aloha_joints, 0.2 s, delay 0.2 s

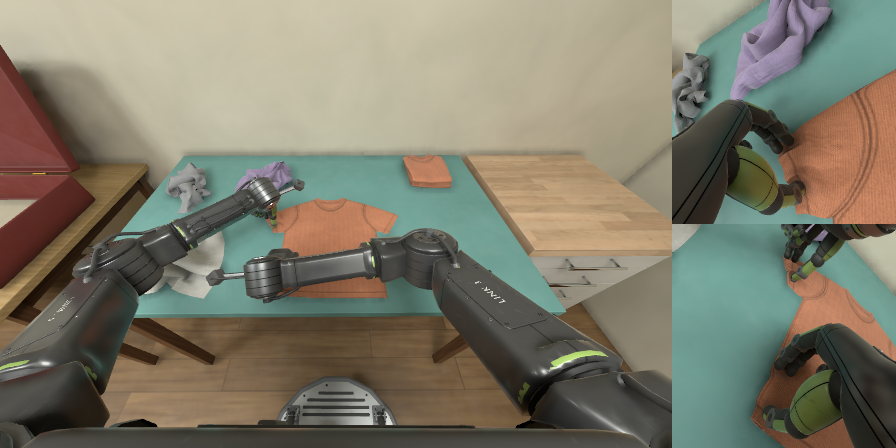R joints 66 -6 -96 91 -151 91 -84, 401 151 816, 0 0 -100, 100 7 0, 40, tips 15 18 124, 24 72 125, 6 74 125, -10 40 66, -22 39 60. L joints 63 30 -73 76 30 -78 79, 621 222 816, 0 0 -100, -85 -52 0, 39, tips 15 -18 124, 24 -72 125, 6 -72 125, -10 -40 66, -21 -39 59. Torso joints 402. Base. Head 0 48. Camera 101 2 1370, 67 0 -74, 0 -100 0
[1.094, 0.528, -1.267, 1.322, 0.528, -1.364, 1.376, 0.40, 0.015, -0.018, 0.124, 0.024, -0.072, 0.125, 0.006, -0.072, 0.125, -0.010, -0.040, 0.066, -0.021, -0.039, 0.059, 1.151, -0.113, -1.670, 1.587, -2.632, 1.593, -1.475, 0.42, 0.015, 0.018, 0.124, 0.024, 0.072, 0.125, 0.006, 0.074, 0.125, -0.010, 0.040, 0.066, -0.022, 0.039, 0.060, 0.402, 0.000, 0.000, 0.000, 0.002, 0.836]

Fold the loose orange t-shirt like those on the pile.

[1.091, 0.527, -1.268, 1.316, 0.530, -1.361, 1.374, 0.27, 0.015, -0.024, 0.125, 0.024, -0.065, 0.125, 0.006, -0.065, 0.125, -0.010, -0.040, 0.066, -0.021, -0.039, 0.059, 1.149, -0.110, -1.672, 1.586, -2.631, 1.590, -1.475, 0.33, 0.015, 0.018, 0.124, 0.024, 0.065, 0.125, 0.006, 0.068, 0.125, -0.010, 0.040, 0.067, -0.021, 0.039, 0.060, 0.402, 0.000, 0.000, 0.000, 0.005, 0.835]
